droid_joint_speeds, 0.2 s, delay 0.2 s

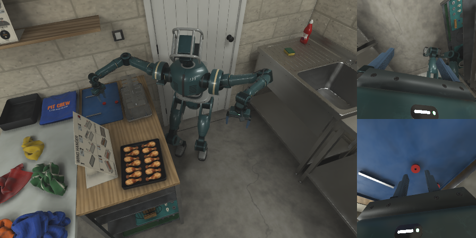R joints 60 106 -69 79 -81 84 73, 253 -680 888, 0 0 -100, -99 15 0, 42. L joints -1 111 16 110 115 -95 24, 351 411 1026, 0 0 -100, 0 -100 0, 110. Torso joints 307. Base. Camera 1244 399 1998, -63 -26 -73, -33 94 -6

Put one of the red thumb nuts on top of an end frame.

[-0.09, -0.04, -0.24, 0.00, 0.07, -0.33, -0.01, 0.62, 0.01, -0.01, -0.01, 0.00, -0.01, -0.01, 0.00, 0.00, 0.000, 0.000, 0.000, 0.00]
